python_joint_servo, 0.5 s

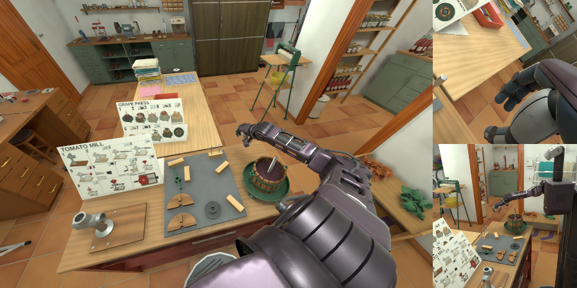R joints -1 65 -7 96 42 -38 21, 489 -447 1084, 22 -13 -97, 97 -4 23, 26, tips 13 20 104, 20 59 105, 5 58 105, -8 34 55, -18 33 50. Torso joints 893. Base. Camera 116 -48 1613, 56 -37 -74, -55 -83 0
arm.servo_j([-0.017, 1.143, -0.127, 1.672, 0.731, -0.662, 0.371])
arm.gripper.move(0.026)
arm.move_thumb(0.013, 0.020, 0.104)
arm.move_index(0.020, 0.059, 0.105)
arm.move_middle(0.005, 0.058, 0.105)
arm.move_ring(-0.008, 0.034, 0.055)
arm.move_little(-0.018, 0.033, 0.050)
torso.move(0.893)
base.move(0.000, 0.000, 0.000)

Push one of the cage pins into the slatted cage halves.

arm.servo_j([0.572, 0.728, -0.504, 1.217, 0.439, -0.905, 0.158])
